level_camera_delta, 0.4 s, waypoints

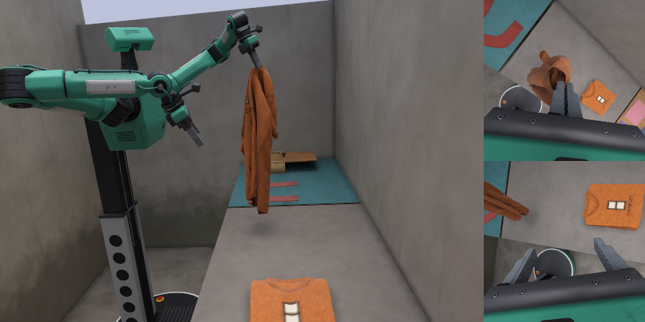R -165 232 1123, 43 86 26, 21 19 -96, 93. L 70 33 1621, 36 93 -4, 37 -18 -91, 3. Base. Camera 840, -2 28 96, 100 8 0

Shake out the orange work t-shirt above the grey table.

R521526564512486473496 L504499507489474501497 B500500500
